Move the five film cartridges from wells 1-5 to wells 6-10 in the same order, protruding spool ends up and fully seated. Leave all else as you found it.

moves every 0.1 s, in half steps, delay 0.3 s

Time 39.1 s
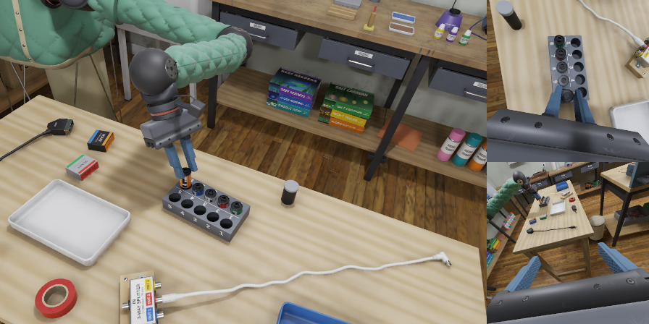C543 R275604400583547471465505406110e148577514 L483638384532589467428500430024e505627517

L501502506
R498496502 L501504504
L501504504
L499504504
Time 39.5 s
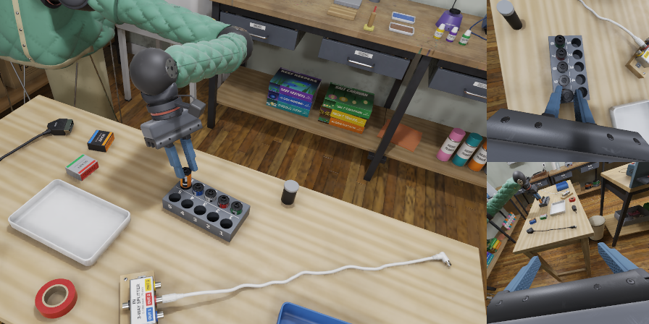C543 R275604400583547471465504406110e148577514 L483638385532588467428500430024e505627517

hold
L501502506
L501506506
L501508504
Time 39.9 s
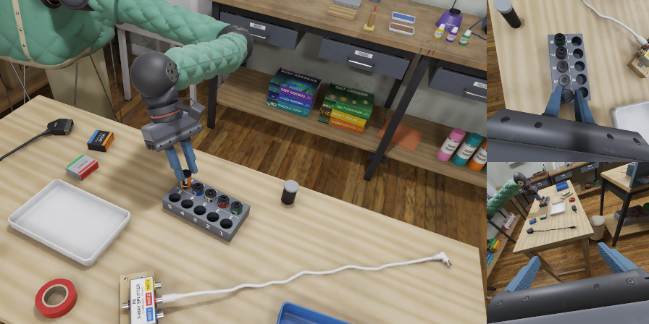C543 R275604400583547471465504406110e148577514 L483640384532588467428500430024e505626518

L499508504
L499508504
L501508506
L501508506
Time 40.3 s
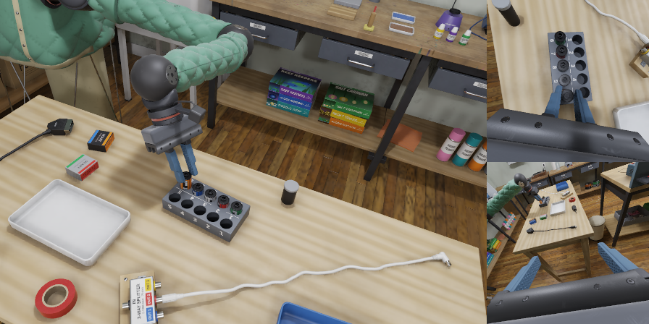C543 R275604400583547471465504406110e148577514 L484642384532589467428500430024e505626519

L501508506
L499506504
L499508504
L501506504
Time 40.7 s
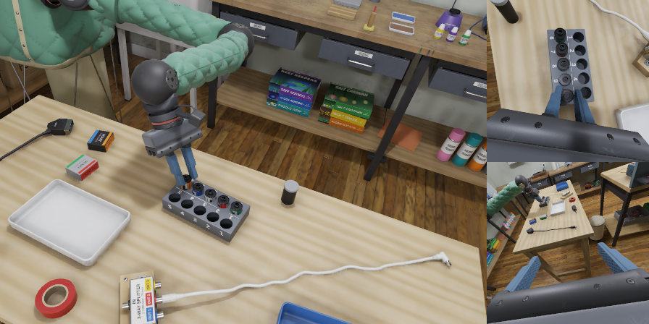C543 R275604400583547471465504406110e148577514 L484644385532588467428500430024e506625519

hold
L501498506
hold
hold
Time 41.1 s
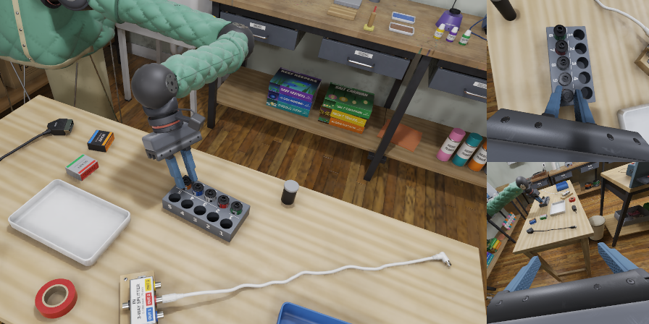C543 R275604400583547471465504406110e148577514 L484646384532588466428500430024e506625520

L501498506500498500516
hold
L501498504500500500500
hold
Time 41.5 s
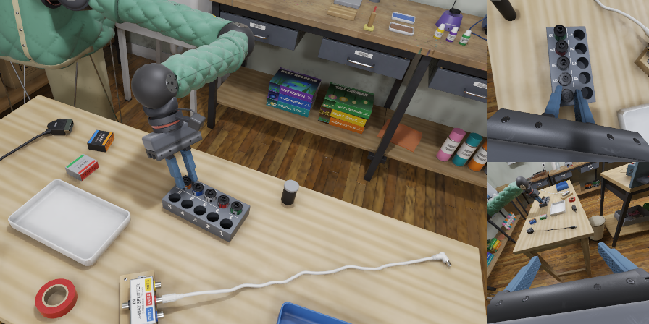C543 R275604400583547471465504406110e148577514 L484646384533588466428500430024e506625520

L499486506
L499468508
L496444511
L491420520
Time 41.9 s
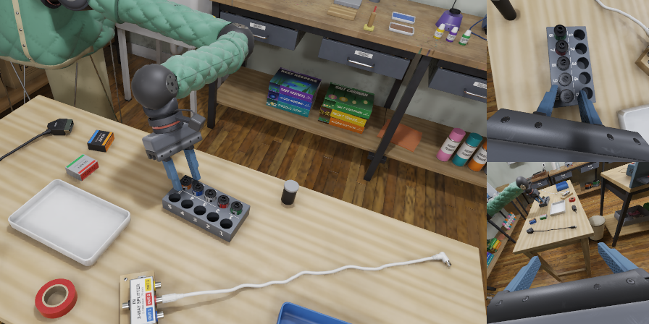C543 R275604400583547471465504406110e148577514 L484646384533588467429500430040e506625520

L483408531
L477406544
L474422551e502484502
L473436557e507472515
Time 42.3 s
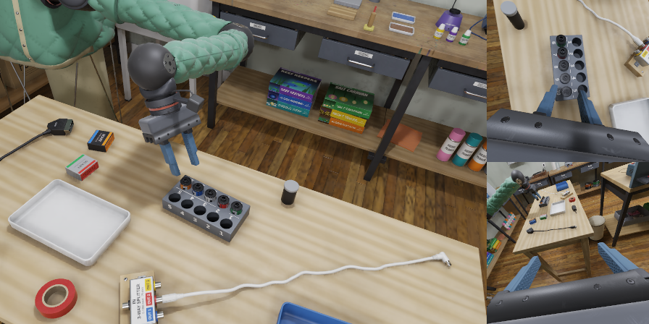C543 R275604400583547471465504406110e148577514 L482634387533588466428500430040e505624518

L471450560e501500508
L473458555e497532496
L477476546e497538496
L485488531e501502504
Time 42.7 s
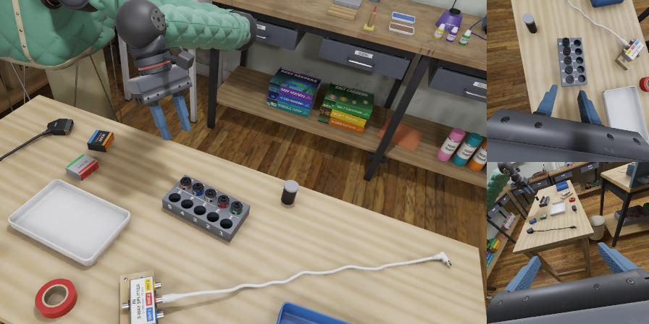C543 R275604400583547471465504406110e148578514 L476617398533588466428500430040e507615522

L491490518e503476508
Le506470509
L497496507
hold
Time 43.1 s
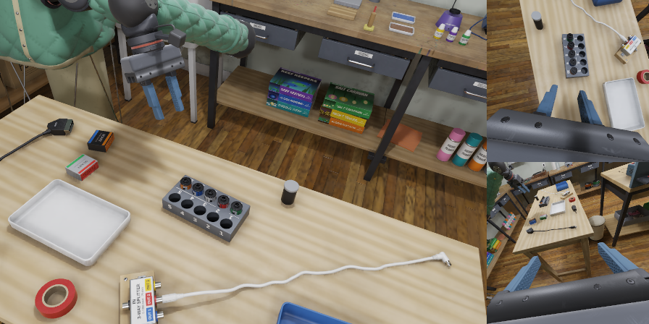C543 R275604400583547471465505406110e148577514 L472614403533588466429500430040e506622522

hold
hold
L501496506
hold
hold
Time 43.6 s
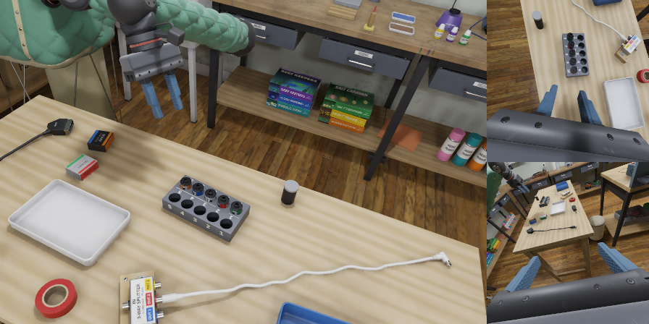C543 R275604400583547471465505406110e148577514 L472614404533588467429500430040e507621522

hold
hold
hold
hold
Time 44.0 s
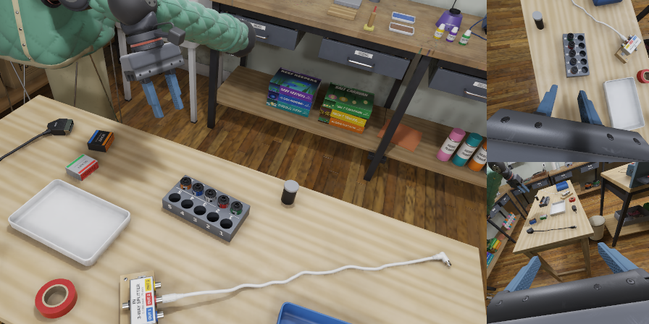C543 R275604400583547471465504406110e148577514 L472613404533588467429500430040e507622522

hold
hold
hold
hold
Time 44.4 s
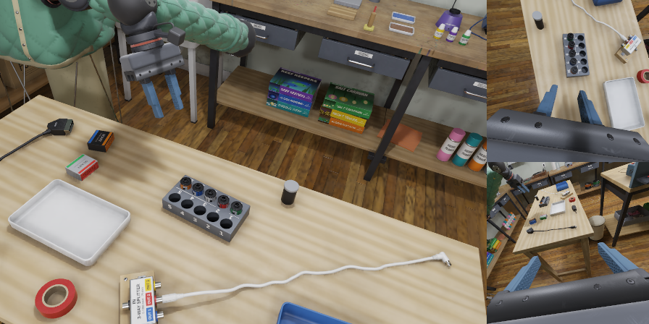C543 R275604400583547471465504406110e148577514 L472613404533588467429500430040e507622522

hold
hold
hold
hold
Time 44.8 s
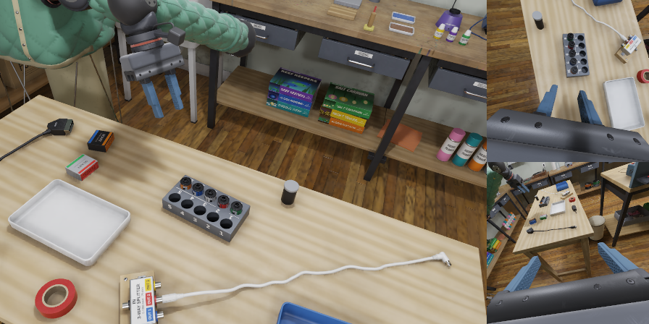C543 R275604400583547471465504406110e148577514 L472613404533588467429500430040e507622522

done
